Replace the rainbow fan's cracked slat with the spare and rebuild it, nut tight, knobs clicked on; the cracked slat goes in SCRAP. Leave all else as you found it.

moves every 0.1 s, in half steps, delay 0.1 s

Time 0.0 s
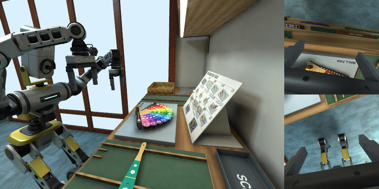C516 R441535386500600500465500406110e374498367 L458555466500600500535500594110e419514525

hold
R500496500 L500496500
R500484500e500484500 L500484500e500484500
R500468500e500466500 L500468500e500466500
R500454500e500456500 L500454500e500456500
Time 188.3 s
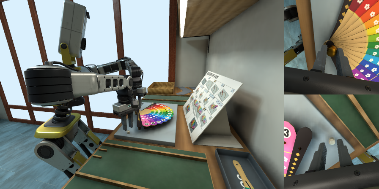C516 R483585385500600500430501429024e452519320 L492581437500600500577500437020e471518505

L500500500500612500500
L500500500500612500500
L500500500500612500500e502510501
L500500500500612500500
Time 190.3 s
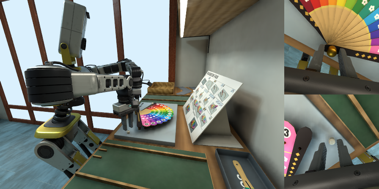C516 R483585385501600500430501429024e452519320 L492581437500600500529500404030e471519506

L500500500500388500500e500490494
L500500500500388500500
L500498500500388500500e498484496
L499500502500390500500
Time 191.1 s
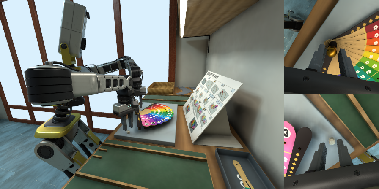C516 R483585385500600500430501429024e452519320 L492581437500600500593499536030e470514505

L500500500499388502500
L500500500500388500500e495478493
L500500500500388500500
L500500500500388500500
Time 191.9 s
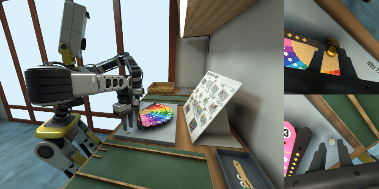C516 R483585385500600500430501429024e452519320 L492581437500600500458500591030e469507502

L500500500500388500500
L501498498500388500500
L500500500500388500500e491474489
L500500500500396500500
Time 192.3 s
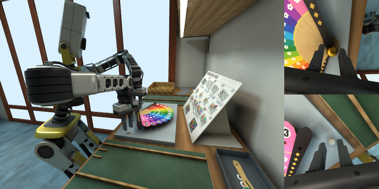C516 R483585385500600500430500429024e452519320 L492581437500600500405500530030e467502500

L500500500500434500500
hold
L500500500498496499500
hold
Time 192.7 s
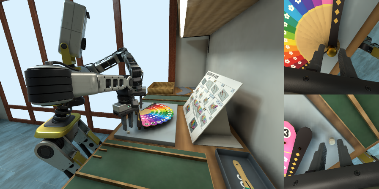C516 R483585385500600500430500429024e452519320 L492581437500600500400500501030e466500499

hold
L500500500500546500485
L500500500502592501500e506518508
L502500501500610500500
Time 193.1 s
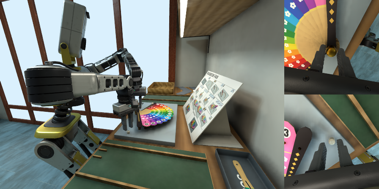C516 R483585385500600500430500429024e452519320 L492581437500600500406500533020e467502500

L500500500500612500500
L500500500500612500500e507520511
L500500500500612500492
L500500500500612500500
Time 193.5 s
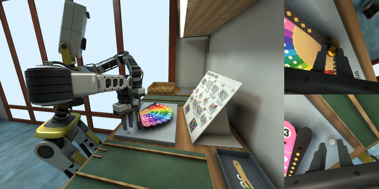C516 R483585385500600500430501429024e452519320 L492581437500600500460500592020e469507502

L500500500500612500500e505518507
L500500500500612500500
L500500500500612500500
L500500500500612500500e503516505
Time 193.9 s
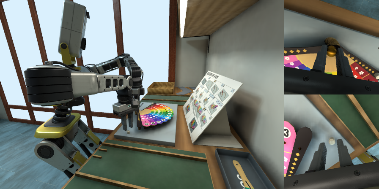C516 R483585385500600500430501429024e452519320 L492581437500600500540500592020e470511504

L500500500500612500500
L500500500500612500500e502512504
L500500500500612500500
L500500500500612500500
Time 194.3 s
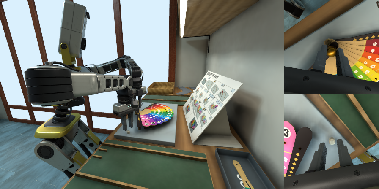C516 R483585385500600500430501429024e452519320 L492581437500600500594500533020e470514505

L500500500500612500500e502510504
L500500500500612500500
L500500500500612500500
L500500500500612500500e502512504
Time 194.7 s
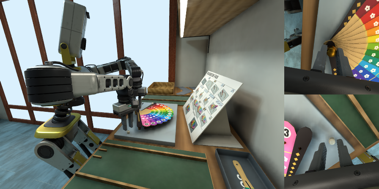C516 R483585385500600500430501429024e452519320 L492581437500600500588500453020e471517505

L500500500500612500500
L500500500500612500500
L500500500500612500500e500508503
L500500500500612500500
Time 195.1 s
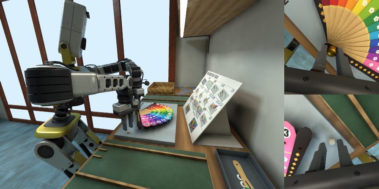C516 R483585385500600500430500429024e452519320 L492581437500600500526500403020e471520506

L500500500500612500500
L500500500500612500500e500506503
L500500500500612500500
L499500502500612500500
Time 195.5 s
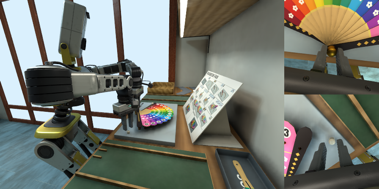C516 R483585385500600500430501429024e452519320 L492581437500600500447500415020e472521506

L499500502500604500500e500506503
L499500502500566500500
L500500500500526500500
hold
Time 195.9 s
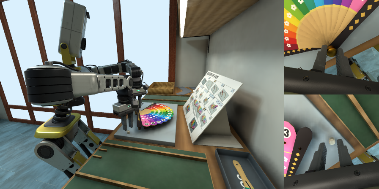C516 R483585385500600500430501429024e452519320 L492581437500600500413500451020e472522506

hold
L499500502500454500510
L499500502500408500500
L500500500500388500500e498488499
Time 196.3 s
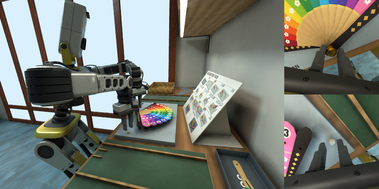C516 R483585385500600500430501429024e452519320 L492581437500600500432500426030e472522506

L501500498500388500500
L500500500502388501500
L500500500500388500500e498488499
L500500500500388500500
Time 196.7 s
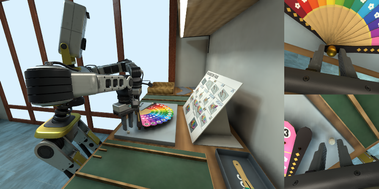C516 R483585385500600500430501429024e452519320 L492581437500600500508500400030e471520506

L500500500500388500500
L500500500500388500500e498488499
L500500500500388500500
L498498499500388500500
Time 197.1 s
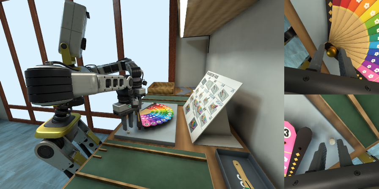C516 R483585385500600500430501429024e452519320 L492581437500600500579500438030e471518505

L500500500500388500500e497486497
L500500500500388500500
L500500500500388500500
L500500500500388500500e497484497
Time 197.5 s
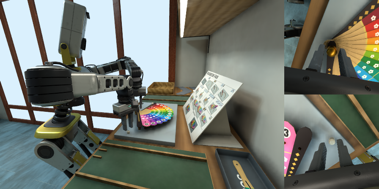C516 R483585385500600500430501429024e452519320 L492581437500600500599500516030e471515505

L500500500500388500500
L500500500500388500500
L500500500500388500500e497486497
L500500500498388499500
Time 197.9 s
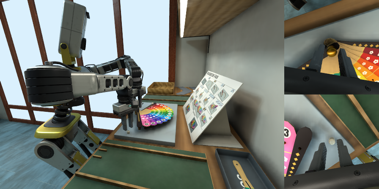C516 R483585385500600500430500429024e452519320 L492581437500600500555500583030e470512504

L500500500498388499500e495478493
L500500500500388500500
L500498500500388500500
L500500500499388502500e494480495
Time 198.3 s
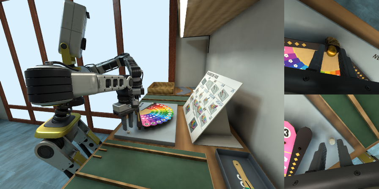C516 R483585385500600500430501429024e452519320 L492581437500600500476500597030e469508503

L499500502499388502500
L500500500500388500500
L500500500500388500500e492476491
L500500500500388500500
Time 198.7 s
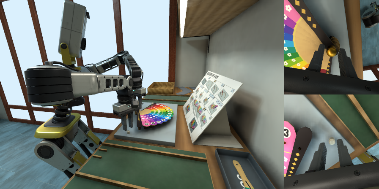C516 R483585385500600500430500429024e452519320 L492582437500600500413500549030e468504501

L500498500500396500500
L500500500500434500500
hold
hold
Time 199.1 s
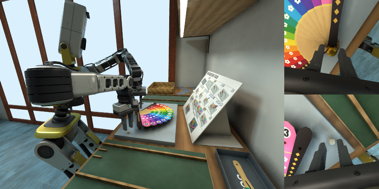C516 R483585385500600500430501429024e452519320 L492581437500600500400500501030e467501500

hold
L500500500500542500470e502504501
L500500500500582500500
L500500500500598500500
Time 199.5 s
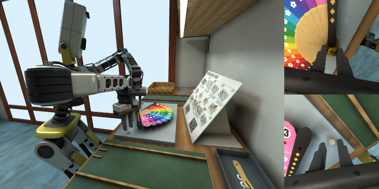C516 R483585385500600500430501429024e452519320 L492581437500600500404500530020e467502500

L500500500500600500500
L500500500500600500500e505516507
L500500500500600500500
L500500500500600500500
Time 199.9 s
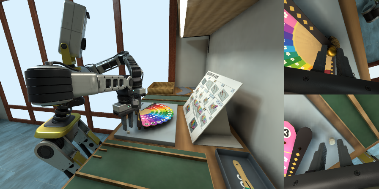C516 R483585385500600500430501429024e452519320 L492581437500600500449500586020e469507502

L500500500500600500500e505516507
L500500500500600500500
L500500500500600500500
L500500500500600500500e503514505
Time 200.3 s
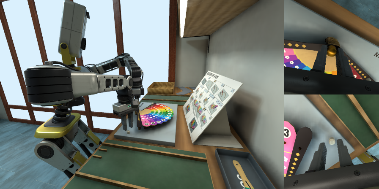C516 R483585385500600500430501429024e452519320 L492581437500600500520500598020e470511504

L500500500500600500500
L500500500500602500500
L499500502500598500500e502512504
L499500502500580500500
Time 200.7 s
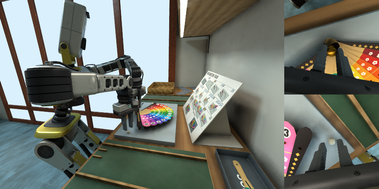C516 R483585385500600500430500429024e452519320 L492581437500600500580500560020e470513504

L500500500500564500500
L500500500500556500500
L500500500500552500500
L500500500500552500500e501502498
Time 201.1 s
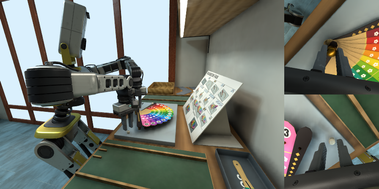C516 R483585385500600500430501429024e452519320 L492581437500600500598500521019e471516505

L500500500500554500500
L500500500500554500500
L500500500500552500500
L500500500500540500500
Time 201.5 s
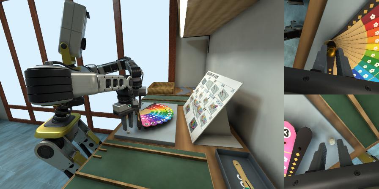C516 R483585385500600500430501429024e452519320 L492581437500600500598500483020e471517505

L498500499500526500500
L498500499500520500500
L500500500500518500500
L500500500500518500500
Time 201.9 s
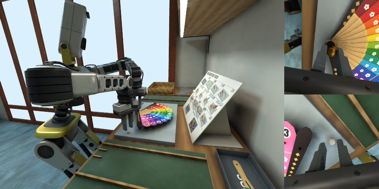C516 R483585385500600500430501429024e452519320 L492581437500600500594500467020e471517505

L500500500500520500500
L500500500500532500500e500496497
L500500500500546500500
L500500500500552500500
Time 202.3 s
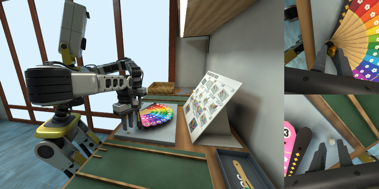C516 R483585385500600500430501429024e452519320 L492581437500600500584500446020e471517505

L500500500500552500500
L500500500500552500500
L500500500500554500500
L500500500500554500500e500500500
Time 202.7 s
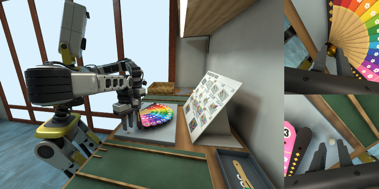C516 R483585385500600500430501429024e452519320 L492581437500600500558500418020e471519506

L500500500500550500500
L500500500500532500500
hold
hold
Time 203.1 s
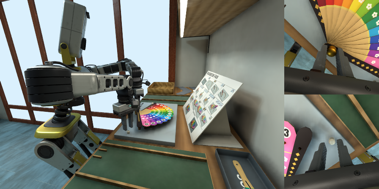C516 R483585385500600500430501429024e452519320 L492581437500600500537500407020e471519506

L500500500500522500500
L500500500500542500500
L500500500500550500500
L500500500500550500500
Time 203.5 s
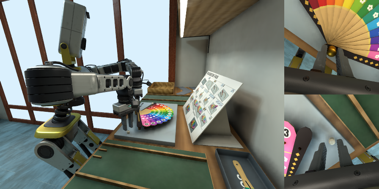C516 R483585385500600500430501429024e452519320 L492581437500600500514500401019e472520506

L500500500500550500500e500500500
L500500500500548500500
L500500500500532500500
hold
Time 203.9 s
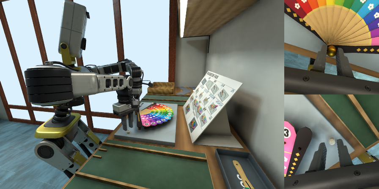C516 R483585385500600500430501429024e452519320 L492581437500600500483500401020e472521506

hold
L500500500500516500500
L500500500500532500500
L500500500500538500500
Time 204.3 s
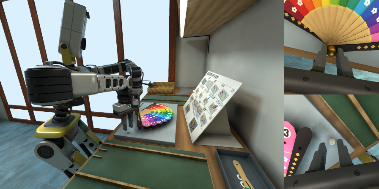C516 R483585385500600500430501429024e452519320 L492581437500600500472500404020e472521506

L499500502500536500500
L499500502500524500500
hold
hold
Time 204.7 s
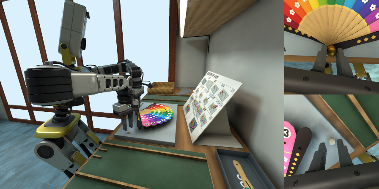C516 R483585385500600500430501429024e452519320 L492581437500600500455500411020e472522506

L500500500500516500500
L500500500500532500500e499494502
L500500500500538500500
L500500500500536500500
